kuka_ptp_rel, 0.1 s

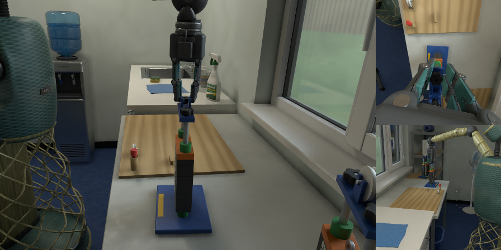R joints 139 17 18 72 -26 -72 96, 884 -283 317, 0 0 -100, 99 10 0, 28. Torso joints 619. Base. Camera 1065 -971 494, -23 91 -35, 97 26 4

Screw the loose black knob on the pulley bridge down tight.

PTP_REL {A1 -0.39, A2 -1.69, A3 -2.60, A4 -1.19, A5 3.39, A6 -0.21, A7 10.74}
GRIP(23.1)
SET_torso({t1 1.8})
